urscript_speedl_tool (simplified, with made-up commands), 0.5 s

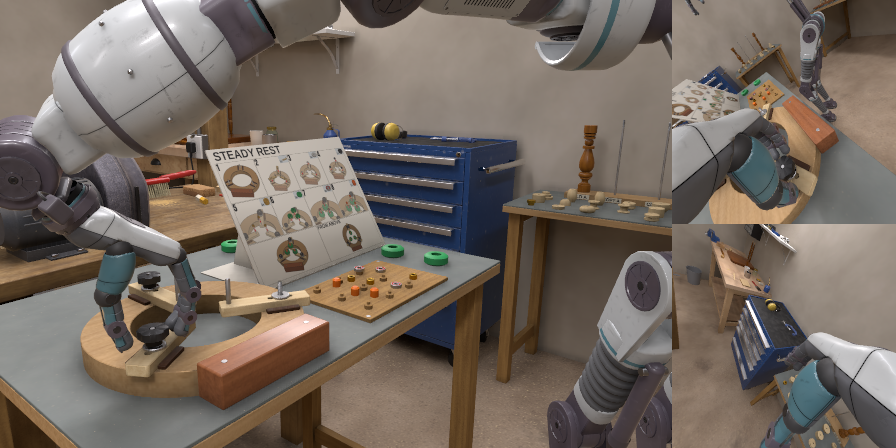R 532 -201 1515, 0 100 0, -5 0 100, 119, tips 21 -14 152, 30 130 154, 6 130 155. L -239 292 625, 0 100 -1, -72 -1 -69, 50, tips 22 -23 153, 33 -93 154, 9 -94 154. Base. Camera 373, 0 24 97, 100 0 0

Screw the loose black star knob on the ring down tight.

right: speedl(in_tool([0.000, 0.000, 0.000, 0.00, 0.00, 0.00]), a=5)
right: rq_move(0)
right: set_thumb([0.000, 0.000, 0.000])
right: set_index([0.000, 0.000, 0.000])
right: set_middle([0.000, 0.000, 0.000])
left: speedl(in_tool([0.000, -0.001, 0.000, 0.00, 0.00, -1.98]), a=5)
left: rq_move(147)
left: set_thumb([0.000, 0.000, 0.000])
left: set_index([0.000, 0.000, 0.000])
left: set_middle([0.000, 0.000, 0.000])
set_base([0.000, 0.000, 0.000])
